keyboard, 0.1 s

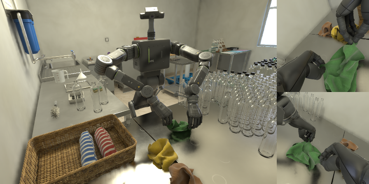R 156 507 755, 22 96 17, 63 0 -77, 0, tips 14 46 122, 20 56 125, 4 54 125, -12 50 122, -27 52 110. L 293 549 760, -9 100 -3, 0 3 100, 0, tips 15 -48 120, 20 -60 125, 4 -57 124, -13 -54 122, -28 -56 109. Base. Camera 604, -2 38 93, 100 4 0

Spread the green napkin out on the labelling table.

R> d1 r4 L> d3 r9 w4 q1 j1
